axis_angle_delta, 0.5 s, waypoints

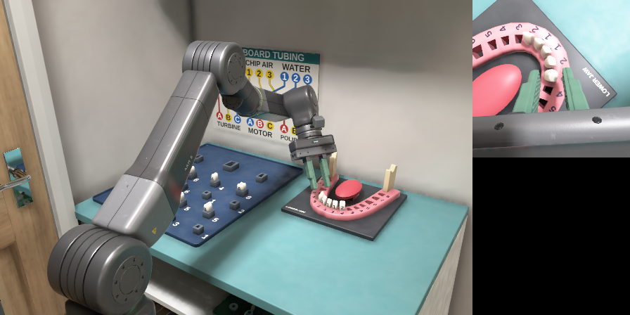R 675 -78 78, -34 -44 -83, -79 61 0, 26. Base. Camera -256 -512 595, 73 55 -40, 59 -81 -4

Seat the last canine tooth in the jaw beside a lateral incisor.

position: -2.2 10.3 3.2; rotation: 0.59 -0.37 0.72 10.2; gripper: 3.2
base: 0.0 0.0 0.0
